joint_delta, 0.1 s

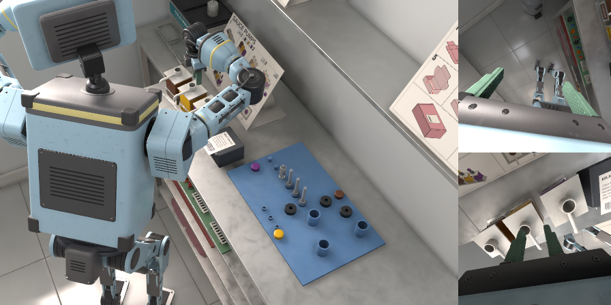R joints 117 36 -85 93 -89 96 116, 539 -181 209, 0 0 -100, -85 -52 0, 34. L joints 138 53 -69 118 122 -115 76, 358 244 407, 0 0 -100, 0 -100 0, 110. Torso joints 414. Base. Camera -948 -633 1578, 64 14 -76, 22 -97 1

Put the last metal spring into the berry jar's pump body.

R499584510581508509438500 L501500500500500500500500 B500500500
